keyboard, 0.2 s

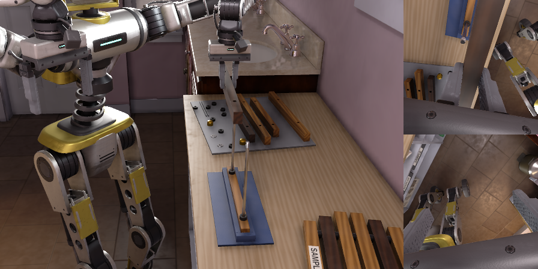R -267 341 820, 0 100 0, -62 0 -78, 110. L 77 459 1213, 0 100 0, -100 0 -7, 22. Base. Camera 778, 0 46 89, 100 -1 0

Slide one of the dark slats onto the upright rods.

L> d5 f3 s19 x6
